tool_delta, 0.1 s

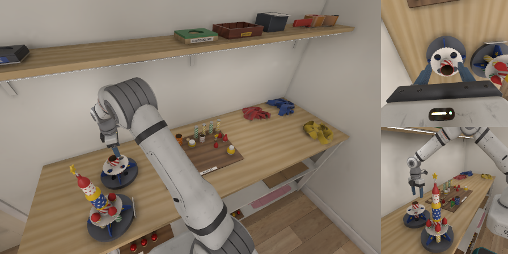R -368 617 532, -2 100 -1, 37 0 -93, 66. Camera 1586, 0 66 75, 100 0 0

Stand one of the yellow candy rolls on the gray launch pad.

R549491496500500501478
